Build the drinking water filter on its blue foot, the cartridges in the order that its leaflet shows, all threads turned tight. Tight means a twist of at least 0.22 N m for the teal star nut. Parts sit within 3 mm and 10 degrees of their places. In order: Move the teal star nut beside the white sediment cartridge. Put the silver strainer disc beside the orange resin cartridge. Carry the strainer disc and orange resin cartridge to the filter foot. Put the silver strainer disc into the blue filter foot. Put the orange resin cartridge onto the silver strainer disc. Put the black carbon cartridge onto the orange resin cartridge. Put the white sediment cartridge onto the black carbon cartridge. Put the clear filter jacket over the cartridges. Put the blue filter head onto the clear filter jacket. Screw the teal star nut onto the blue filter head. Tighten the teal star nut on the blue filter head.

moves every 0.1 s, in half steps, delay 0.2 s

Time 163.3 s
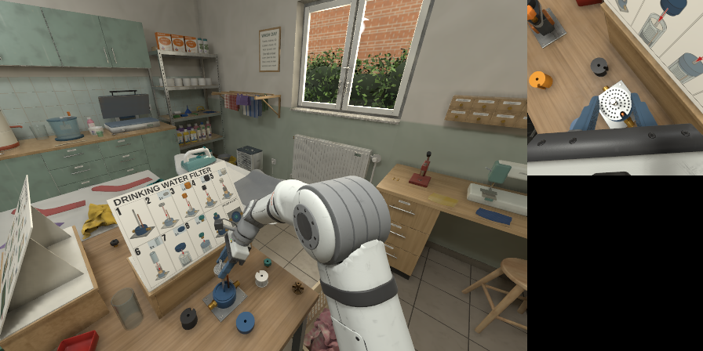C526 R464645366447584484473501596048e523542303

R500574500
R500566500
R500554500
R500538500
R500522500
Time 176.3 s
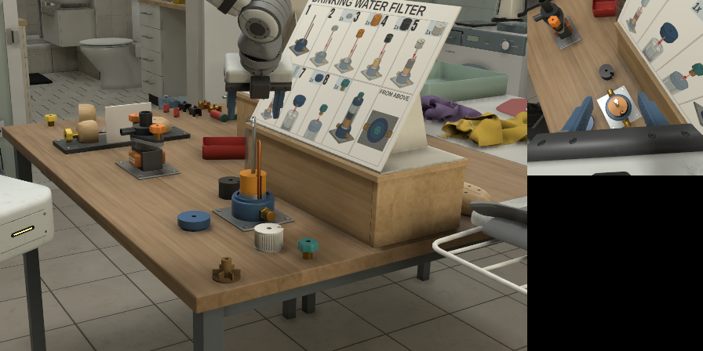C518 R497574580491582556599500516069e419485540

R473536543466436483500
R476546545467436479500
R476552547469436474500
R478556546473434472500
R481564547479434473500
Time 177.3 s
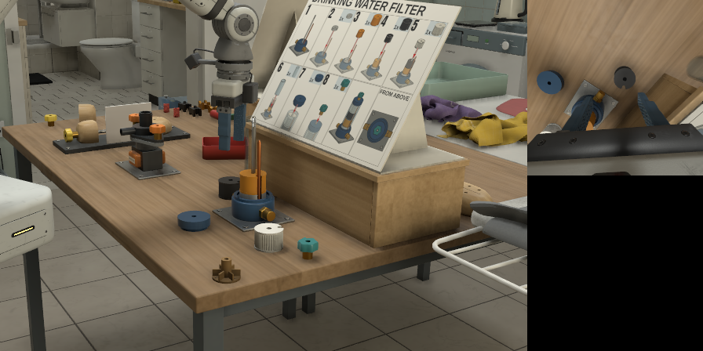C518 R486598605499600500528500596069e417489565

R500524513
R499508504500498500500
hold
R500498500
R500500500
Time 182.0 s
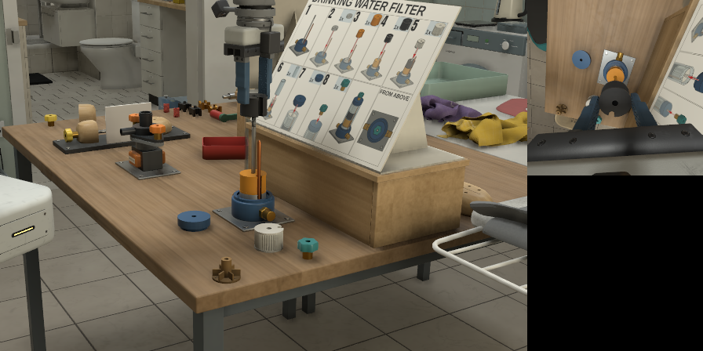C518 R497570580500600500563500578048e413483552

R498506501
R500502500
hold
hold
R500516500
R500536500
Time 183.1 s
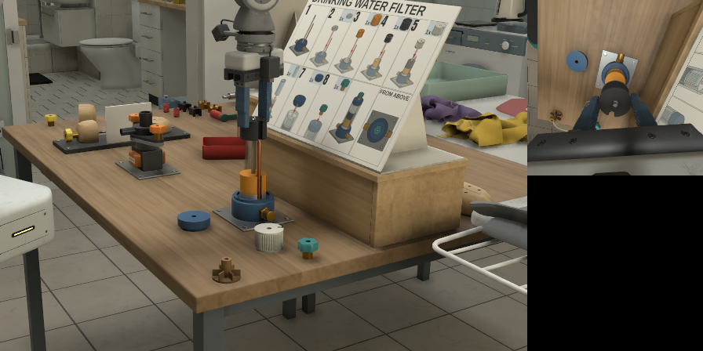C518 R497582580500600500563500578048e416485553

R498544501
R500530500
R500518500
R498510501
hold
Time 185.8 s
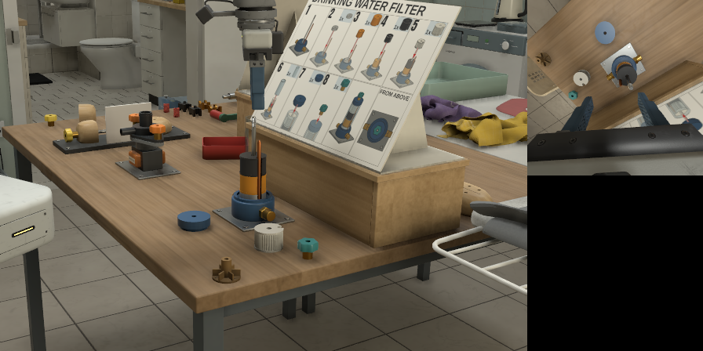C518 R499569572503600501488499599069e411481548

R506510469501422498500
R506522469501420498500
R505536467500420500500
R504548465498422501500
R506558463498422501500
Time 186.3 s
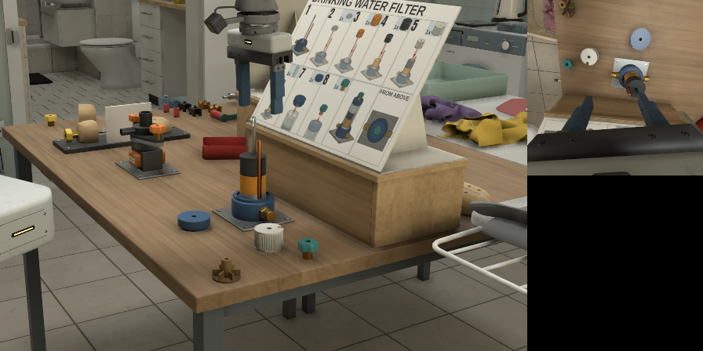C518 R500571564504600505426500567069e412481545

R506568463498422501500
R507576460498422501500
R507582460496420499500
R507582460495422497500
R507580460495424497500
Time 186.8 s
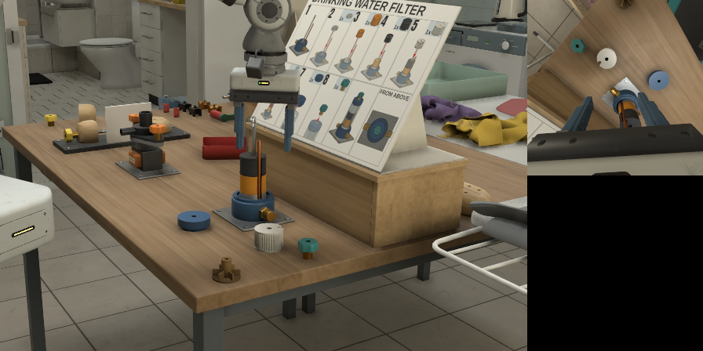C518 R502587554499600504400499503069e420486542

R506568465498434499500
R505552474498450499500
R504530484498468499500
R501512496
R500502500
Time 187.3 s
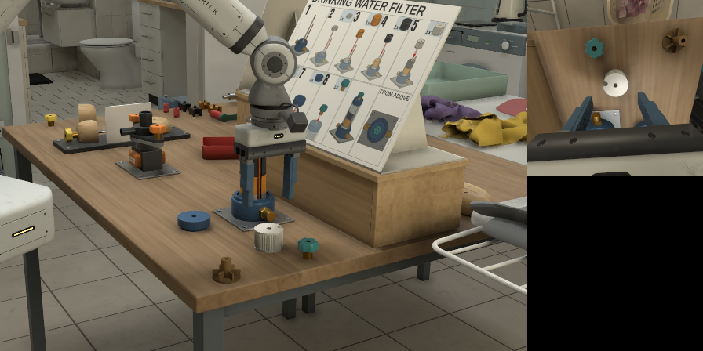C518 R504606545499600501417500444069e429493540

hold
hold
R499518498
R499538498
R501550498
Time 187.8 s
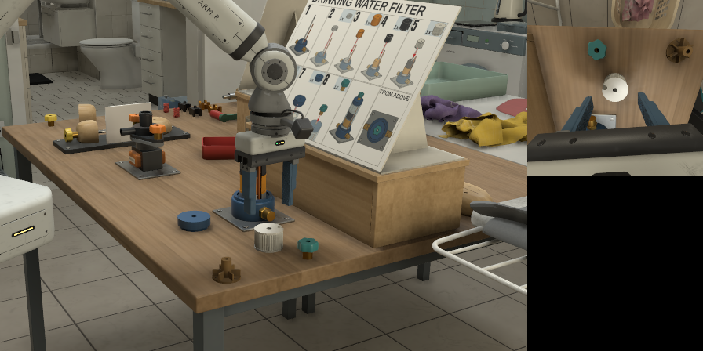C518 R504607544500600500421500439069e429493540

R501548498
R499542498
R500534500
R500520500
hold
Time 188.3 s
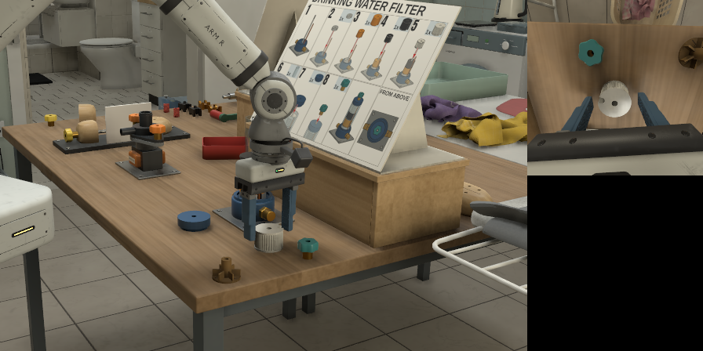C518 R504619544499600500420499439069e435498540

hold
R500498500502500499468
hold
R500500500
hold
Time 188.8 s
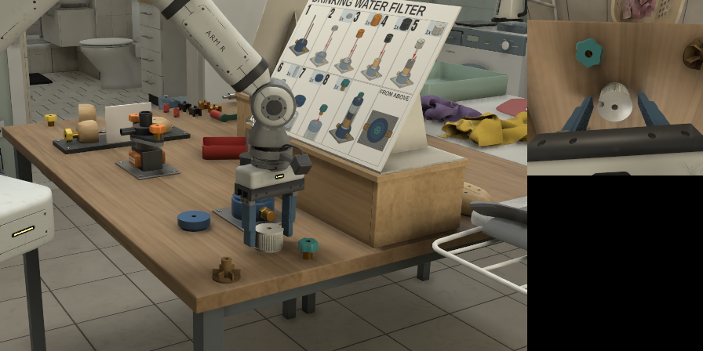C518 R504621544500600501421500439069e436499540

hold
hold
hold
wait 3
R499478502
R498454507500506500500
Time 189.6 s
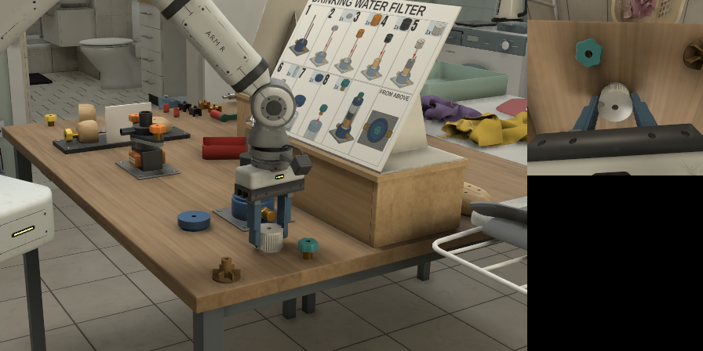C518 R504621544500600501420500439048e436499540

R494426516500518500500
R493410527501530502500
R492400536502538501500
R489398541502544501500
R488398543503546503500
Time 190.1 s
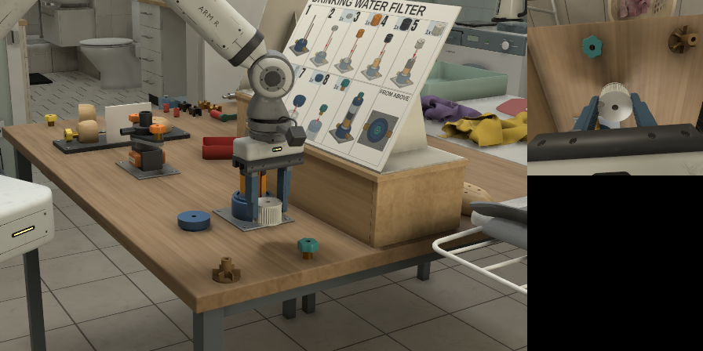C518 R503608547500600501414500449048e429493541

R488400545503548503500
R491402547504552501500
R490406551504554501500
R490418559502562501500
R490438565499568502500
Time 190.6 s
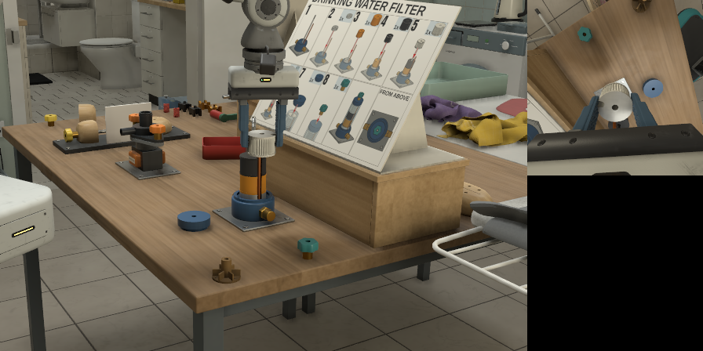C518 R500581558500600504401500490048e417484544

R491470569494572502500
R493498567494570502500
R493512554495556504500
R496512537497540503500
R497506518499522502500
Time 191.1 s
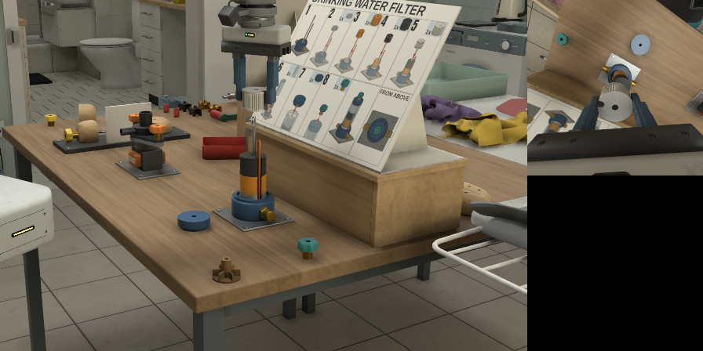C518 R498568575501600502412500548048e412482550

hold
R500500500500500500500
hold
hold
R500506500
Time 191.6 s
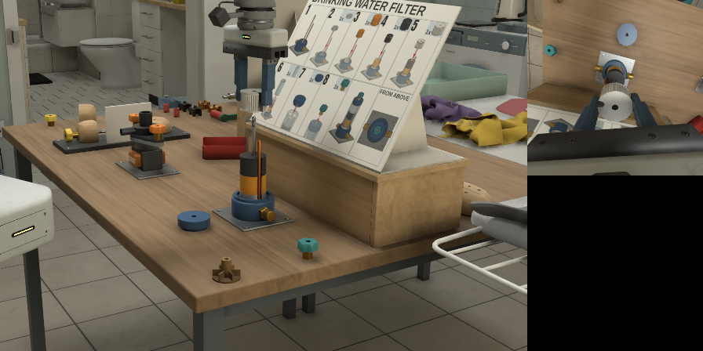C518 R497570580500600500423499564048e413483552

R499512498
R499516498
R500514500
R500512500
R500510500
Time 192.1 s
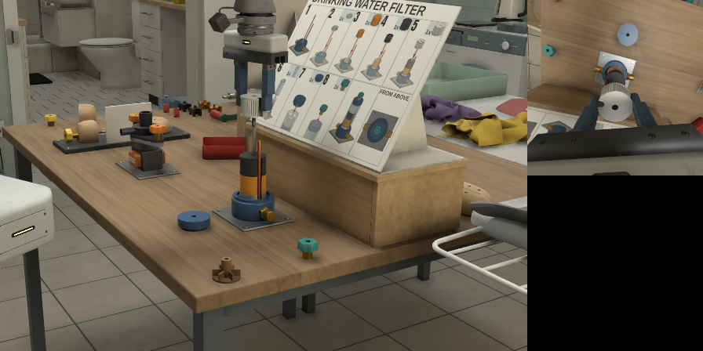C518 R497573580499600500423500563048e414483552

R500506500
hold
hold
hold
R500516500
R500534500
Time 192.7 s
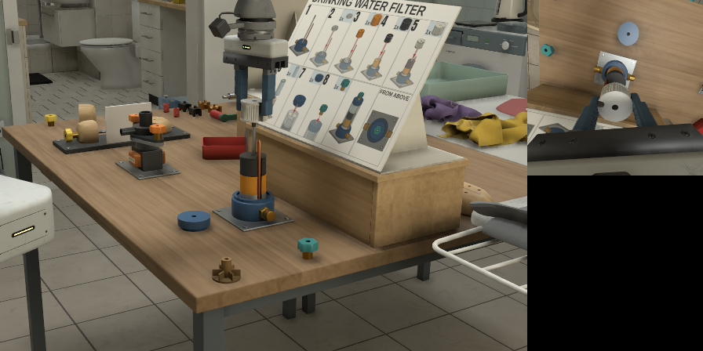C518 R497574580500600500423500563048e414484553

R500552500
R500556500
R500552500
R500540500
R500526500
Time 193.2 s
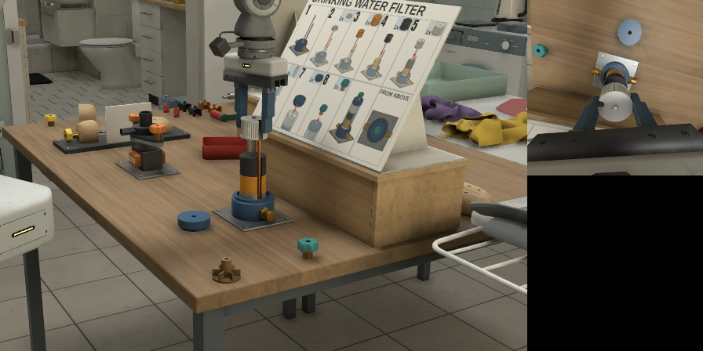C518 R497584580499600500423500563048e417486554

R500518500
R500510500
hold
hold
R500500500500500500521
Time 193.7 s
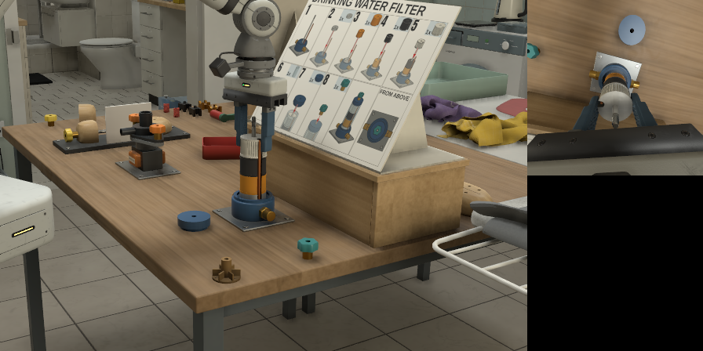C518 R497591580500600500423500563048e420488554

hold
hold
hold
hold
hold
R500488500
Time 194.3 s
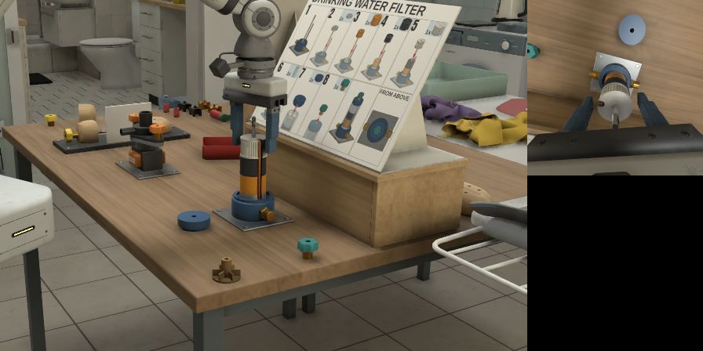C518 R497591580500600500423500563069e420488554

R500468500
R501442502500498500510
R499418504500496500500
R494416521498480501500
R485436548496454501500
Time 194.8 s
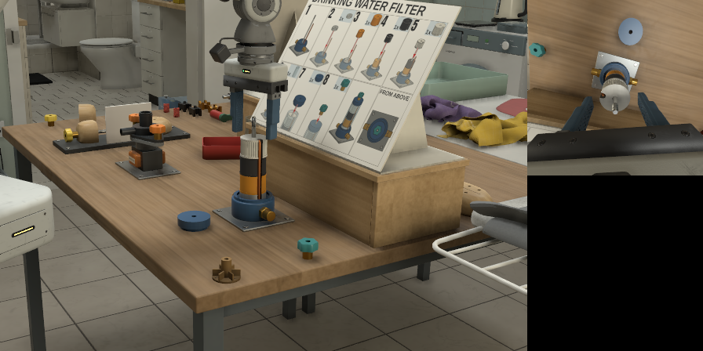C518 R497583580500600500422500563070e418486554

R476462574495434504500
R467480587493428504500
R460490591492430502500
R457496594492430500500
R455498595490430501500
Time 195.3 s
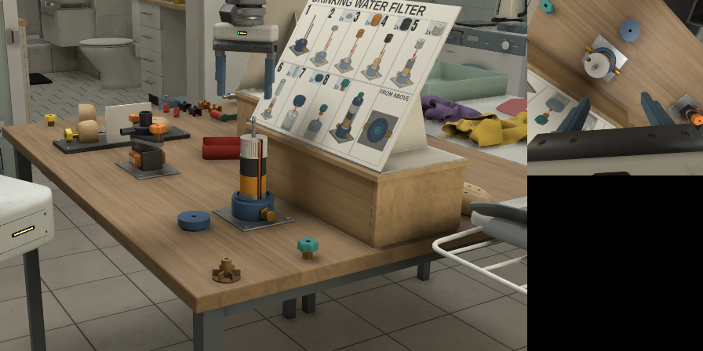C518 R491570596499600495402500519079e412484559

R457498596491430498500
R462500597491432497500
R466502598491432497500
R481510597488436493500
R505520596484446488500
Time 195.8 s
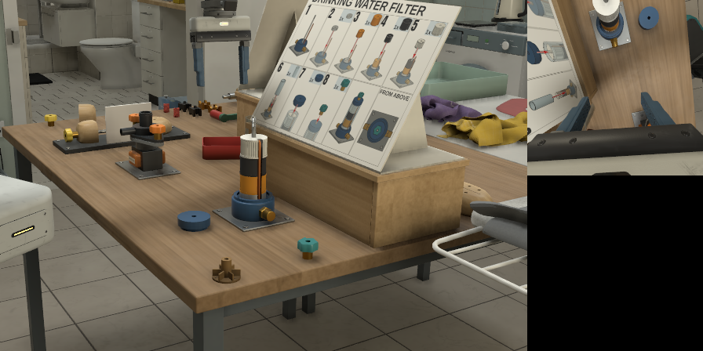C518 R480570621506599487409500457079e408486571

R532530588480458483500
R556540577477472480500
R571542563478482475500
R578542552479488473500
R573536541482492476500
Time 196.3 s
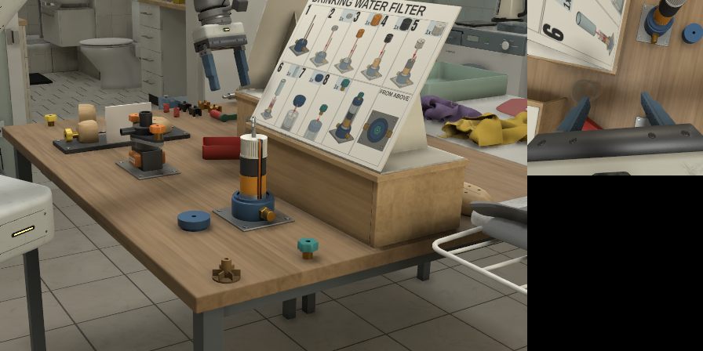C518 R486577644526593476433499426079e410498589

R557528529486496481500
R536516516492498488500
R514506506496498493500
R504500501
hold
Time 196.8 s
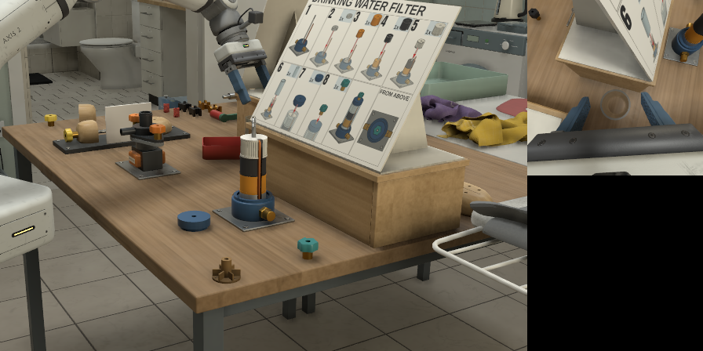C518 R500584653542584466438500422079e417517602

hold
R500520500
R498540501
R498552501
R500548500
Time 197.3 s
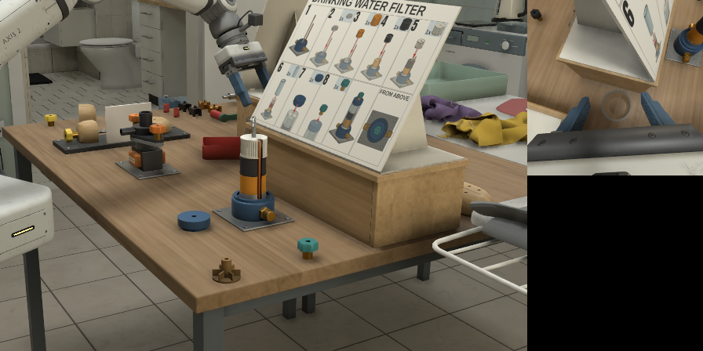C518 R500586653543584466438500422079e417517602

R499544498
R500536500
R500522500
hold
hold
